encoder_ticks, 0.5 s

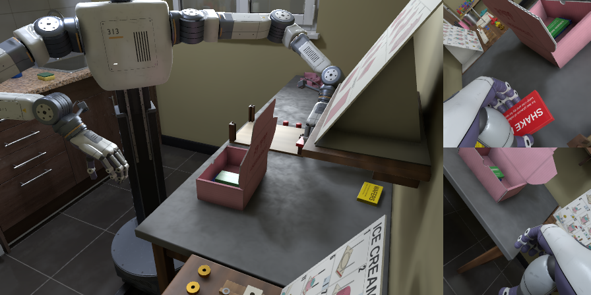R joints 54 61 -74 126 62 -50 2, 431 -144 131, 6 -3 -100, 48 88 0, 68, tips 15 5 125, 21 88 125, 4 88 125, -13 89 122, -28 90 109. L joints 72 85 -98 80 134 -52 -84, 447 517 102, 0 1 -100, -57 82 1, 51, tips 16 -13 124, 21 -79 125, 4 -79 125, -13 -79 122, -28 -90 109. Torso joints 753. Base. Camera 1233 -109 602, -83 31 -47, 36 93 -2
2662,2739,1207,3478,2749,1475,2073,68,15,5,125,21,88,125,4,88,125,-13,89,122,-28,90,109,2865,3015,935,2957,3577,1451,1096,51,16,-13,124,21,-79,125,4,-79,125,-13,-79,122,-28,-90,109,753,0,0,2048

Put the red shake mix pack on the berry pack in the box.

2662,2739,1207,3477,2750,1476,2072,68,15,5,125,21,88,125,4,89,125,-13,89,121,-28,90,109,2873,3253,982,3256,3493,1454,1207,37,15,-26,122,21,-72,125,5,-75,124,-13,-77,122,-28,-90,109,753,0,0,2048
